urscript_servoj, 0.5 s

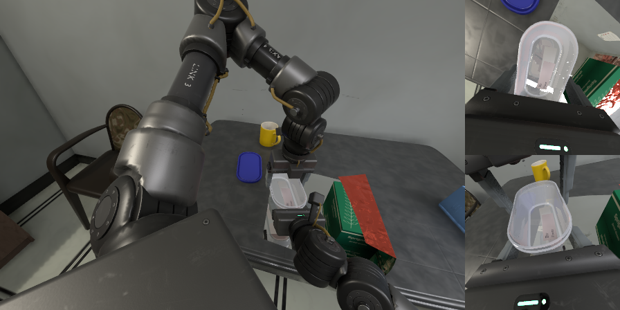R joints 56 -11 -86 98 -11 -54 -112, 409 313 86, 44 82 -38, 88 -48 -1, 82. L joints -46 138 41 129 -64 9 49, 431 354 117, 6 12 -99, 88 -47 0, 91. Torso joints 557. Camera 93 75 545, 39 68 -62, 87 -49 0
servoj([0.9852, -0.1894, -1.5090, 1.7186, -0.1984, -0.9446, -1.9562]) # right
rq_move(65) # right
servoj([-0.8071, 2.4152, 0.7172, 2.2574, -1.1158, 0.1594, 0.8475]) # left
rq_move(45) # left
set_torso([0.557])

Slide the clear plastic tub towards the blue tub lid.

servoj([0.9859, -0.1869, -1.5037, 1.7198, -0.2108, -0.9357, -1.9526]) # right
rq_move(0) # right
servoj([-0.8078, 2.4155, 0.7172, 2.2571, -1.1155, 0.1582, 0.8479]) # left
rq_move(68) # left
